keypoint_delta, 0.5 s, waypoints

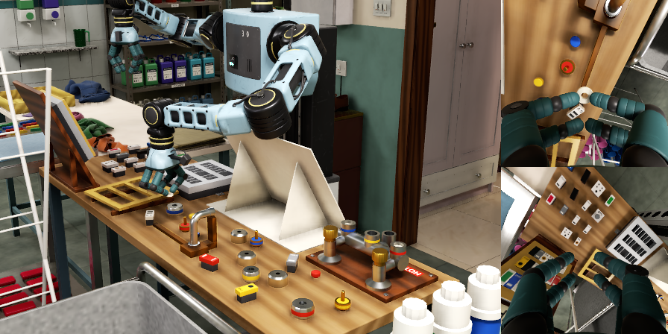R -401 330 2070, 1 100 0, 97 -1 -26, 27, tips 19 -22 131, 19 22 131, -19 22 131, -19 -22 131. L -229 581 1566, -1 100 0, -59 -1 -81, 10, tips 19 13 109, 19 -13 109, -19 -9 106, -19 9 106. Base. Camera 684, 0 31 95, 100 1 0

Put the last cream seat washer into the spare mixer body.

R500500499501499501501500501t500500500i500500500m500500500r500500500 L644464391514501506489501495t500497498i500504497m500500500r500500500 B500500500
